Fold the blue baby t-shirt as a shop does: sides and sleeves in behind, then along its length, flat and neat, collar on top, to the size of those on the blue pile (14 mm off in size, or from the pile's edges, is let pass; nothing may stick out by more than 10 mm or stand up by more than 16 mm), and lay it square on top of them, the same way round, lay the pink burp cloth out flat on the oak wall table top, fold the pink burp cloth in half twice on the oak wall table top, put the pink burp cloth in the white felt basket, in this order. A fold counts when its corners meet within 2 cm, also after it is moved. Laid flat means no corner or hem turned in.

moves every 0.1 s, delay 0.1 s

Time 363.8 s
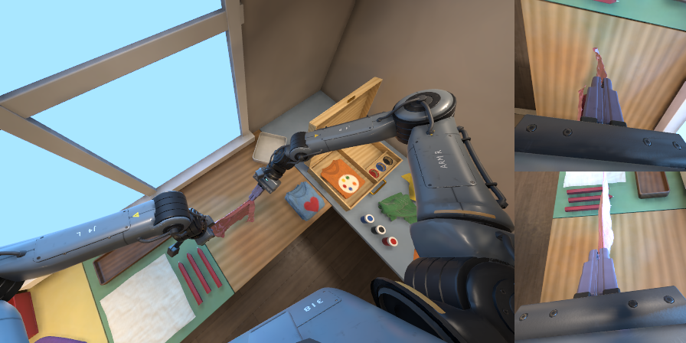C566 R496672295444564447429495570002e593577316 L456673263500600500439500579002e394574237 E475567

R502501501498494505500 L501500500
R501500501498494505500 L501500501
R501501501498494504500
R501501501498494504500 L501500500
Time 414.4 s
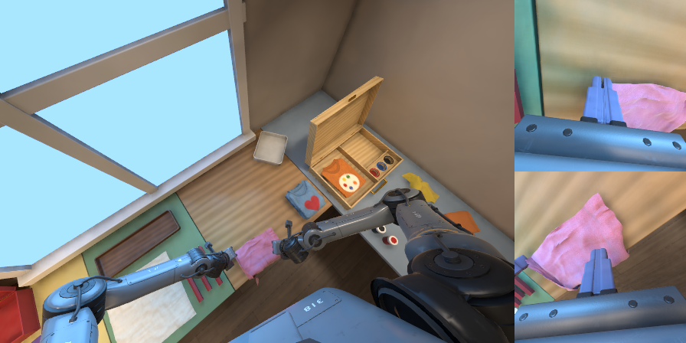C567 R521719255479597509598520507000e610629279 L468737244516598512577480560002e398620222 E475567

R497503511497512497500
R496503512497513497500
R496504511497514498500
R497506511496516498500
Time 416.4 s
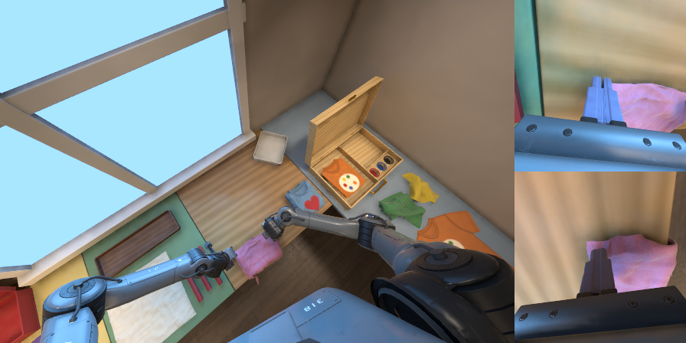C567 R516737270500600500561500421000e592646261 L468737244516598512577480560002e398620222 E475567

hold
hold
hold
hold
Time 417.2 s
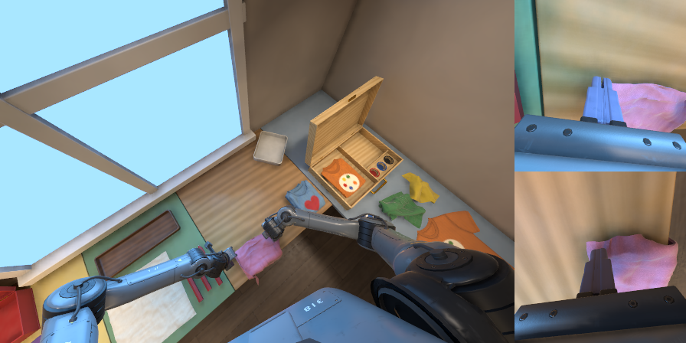C567 R516737270500600500560500420000e592646261 L468737244516598512577480560002e398620222 E475567

hold
hold
hold
hold
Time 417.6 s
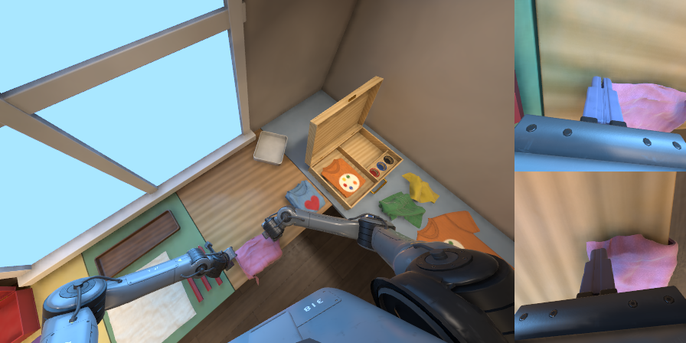C567 R516737270500600500560500420000e592646261 L468737244516598512577480560002e398620222 E475567

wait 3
R499503500
R499506501
R499508501
R500510501
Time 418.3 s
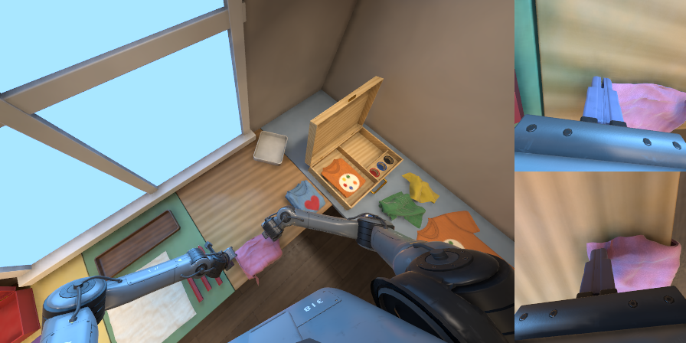C567 R516739270500600500560500420000e592646262 L468737244516598512577480560002e398620222 E475567

R500509501
R500507501
hold
R500501499
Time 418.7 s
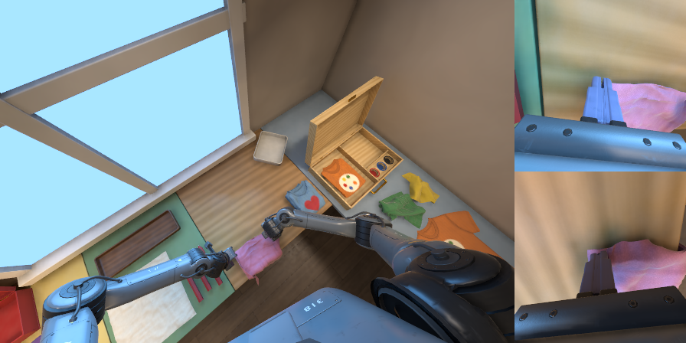C567 R515742270500600500560500420000e591646263 L468737244516598512577480560002e398620222 E475567

hold
R500500500
hold
hold
R500501500
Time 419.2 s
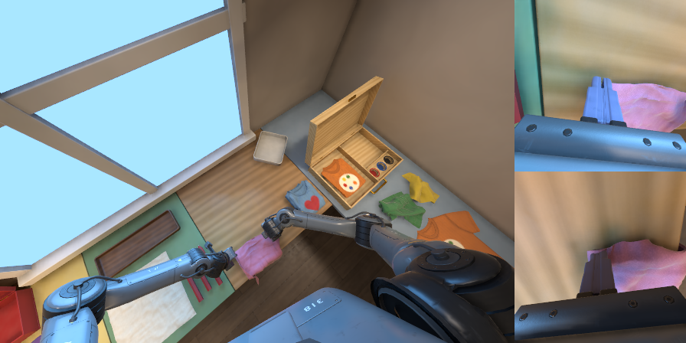C567 R515742270500600500560500420000e591646263 L468737244516598512577480560002e398620222 E475567

hold
R500501500
hold
R500501500
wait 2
R499501502 L499500501
R498501504 L498501503
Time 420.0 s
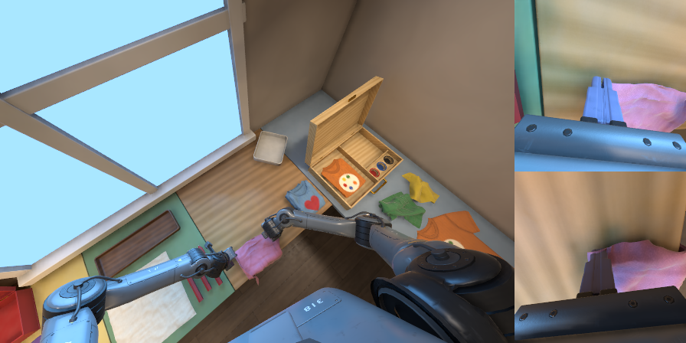C567 R515743270500600500561500420000e591646263 L468738244516598512577480560002e398620222 E475567

R496501507 L497501504
R496501508 L497501505
R496501509 L496501505
R495501509 L495501506
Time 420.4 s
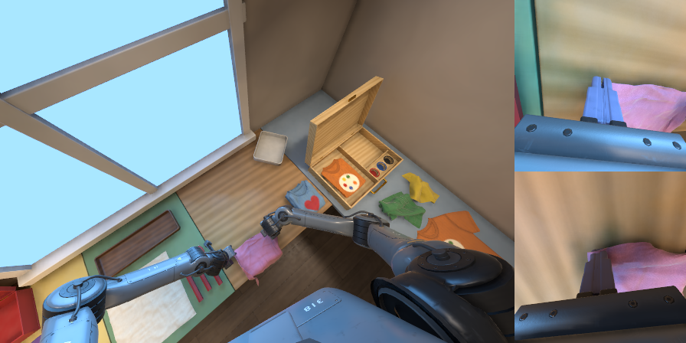C567 R514743273500600500561500420000e589646264 L467738246516598512577480560002e398620222 E475567

R494501510 L494501507
R494501511 L494501507
R494501511 L494501508
R494501512 L494501508
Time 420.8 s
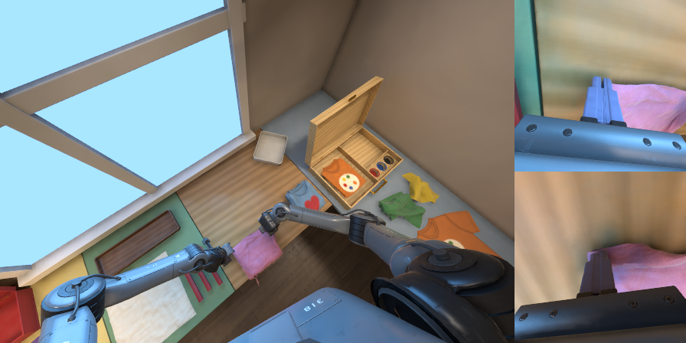C567 R512743276500600500561500420000e586647265 L465739248516598512577480560002e398619223 E475567

R493501513 L493501509
R493501513 L493501509
R492501513 L493501509
R492501514 L492501509
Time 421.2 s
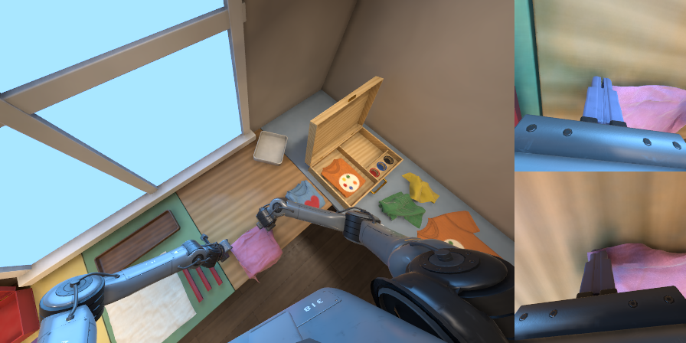C567 R509743282500600500561500420000e582647267 L462739253516598512577479560002e398618224 E475567

R492501515 L491501510
R492501515 L491501512
R492501516 L491501512
R492501516 L490500512
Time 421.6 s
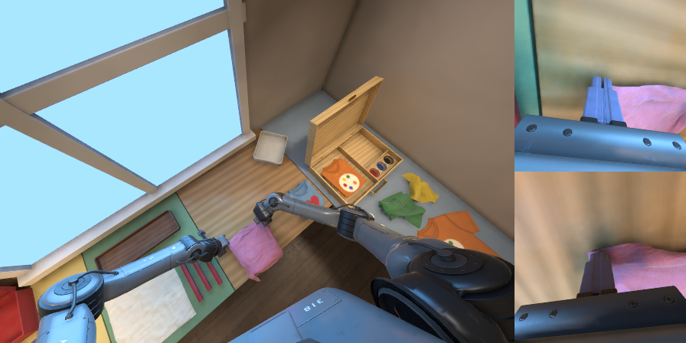C567 R505743287500600500560500420000e578647269 L459740257516598512577479560002e398618225 E475567

R491501515 L489500512
R491501515 L490500512
R492501515 L490501512
R492501515 L490501512
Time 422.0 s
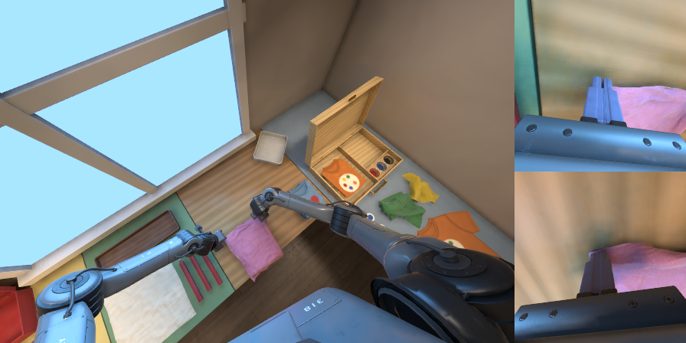C567 R501743294500600500561500420000e572646272 L454740263516598513577479560002e398617226 E475567

R492501514 L491500511
R492501514 L491500510e501496507
R493501513 L491500510
R493501513 L492499511
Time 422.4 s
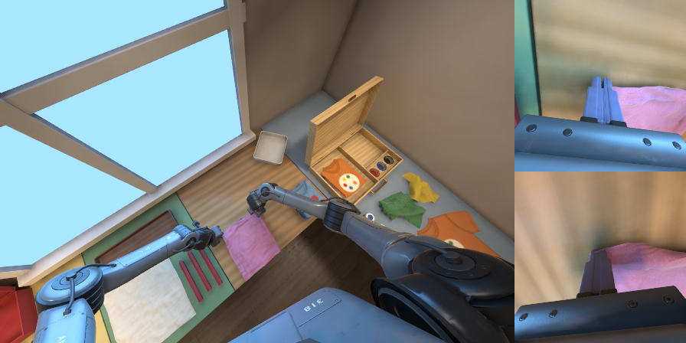C567 R498742299500600500561500420000e568645274 L451740268517598513577479560002e398615228 E475567

R493501511 L492500509
R494501511 L492500508
R494501511 L493500508
R495501510 L493500509
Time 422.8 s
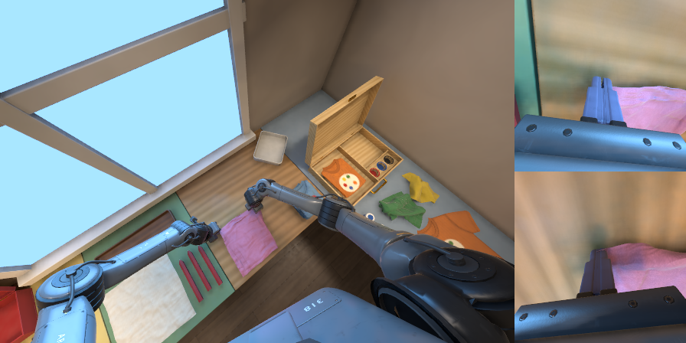C566 R495738297500600500560500420000e563639270 L447735266517598512578479559002e398610224 E475567

R495501509 L494500508
R495501508 L494500507
R496501507 L495499506
R496501507 L495499505
